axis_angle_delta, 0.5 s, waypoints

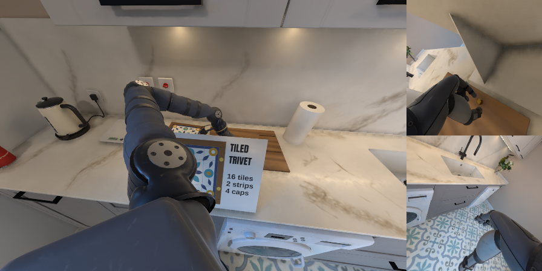R 426 -439 278, 0 0 -100, 100 0 0, 96, tips 15 -12 123, 21 106 124, 4 106 125, -13 107 122, -28 104 102. L 372 423 49, -1 0 -100, -45 89 0, 13, tips 15 -27 124, 15 -67 125, 6 -44 74, -10 -40 66, -21 -39 59. Base. Head 66 43. Camera 85 75 597, 30 67 -68, 91 -41 0

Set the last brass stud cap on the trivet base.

right position: -0.1 0.0 0.0
left position: 0.8 -0.7 -0.5; rotation: 0.17 -0.40 0.90 1.4; gripper: 1.3; thumb: 0.0 0.0 0.0; index: 0.0 0.0 0.0; middle: 0.0 0.0 0.0; ring: 0.0 0.0 0.0; little: 0.0 0.0 -0.1
